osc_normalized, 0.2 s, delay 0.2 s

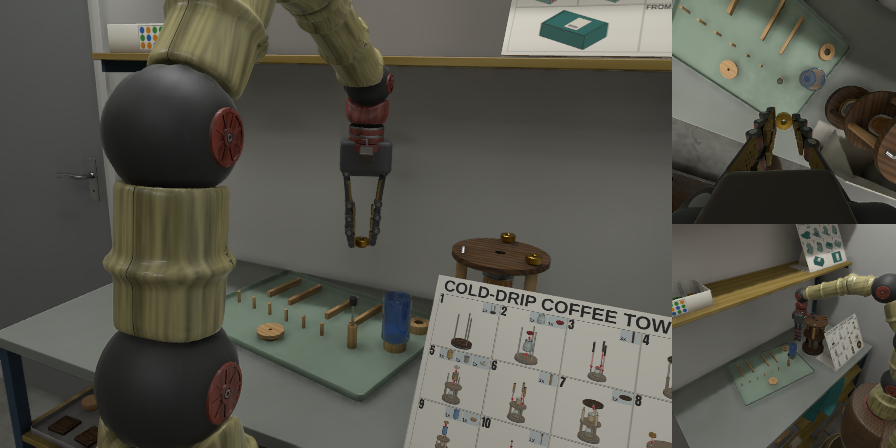R 591 -101 1096, 3 1 -100, 19 -98 0, 26. Base. Camera -361 -225 1397, 94 17 -28, 19 -98 2

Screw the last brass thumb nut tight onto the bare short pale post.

[-0.042, -0.283, 0.085, -0.007, 0.007, 0.224, 0.72, 0.000, 0.000, 0.000]
